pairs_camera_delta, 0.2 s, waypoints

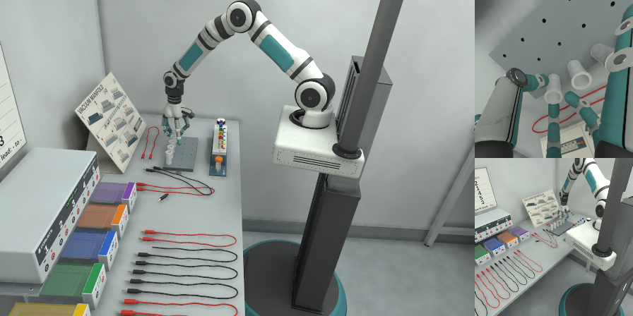R -281 -115 1576, -9 84 54, -100 -7 -6, 34, tips 0 -25 146, 111 -36 131, 15 20 147, -15 20 146, -113 -37 129. Base. Camera 843, 9 -84 -53

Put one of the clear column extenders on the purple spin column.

position x=+0 y=+2 z=+2 rotation rx=+0.0 ry=-0.1 rz=+0.0 grip=-7 thumb thumb_x=+0 thumb_y=+5 thumb_z=+0 index index_x=+2 index_y=+0 index_z=-2 middle middle_x=-3 middle_y=-4 middle_z=+0 ring ring_x=+3 ring_y=-4 ring_z=+0 little little_x=+0 little_y=+0 little_z=+0 | base forward=+0 left=+0 turn_left=+0.0
